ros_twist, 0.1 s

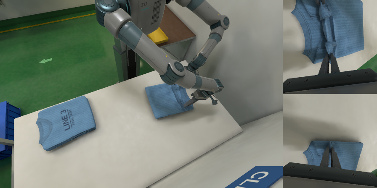R 606 7 48, -17 -37 -91, -38 -83 41, 8. L 417 93 51, -16 -37 -91, -39 -83 40, 8. Base. Camera 664 -541 921, -35 34 -87, 64 76 5

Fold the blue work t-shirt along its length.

right_twist: {linear: {x: 0.000, y: 0.000, z: 0.000}, angular: {x: 0.00, y: 0.00, z: 0.00}}
right_gripper: {position: 0.007}
left_twist: {linear: {x: 0.000, y: 0.000, z: 0.000}, angular: {x: 0.00, y: 0.00, z: 0.00}}
left_gripper: {position: 0.006}
cmd_vel: {linear: {x: 0.000, y: 0.000}, angular: {z: 0.00}}
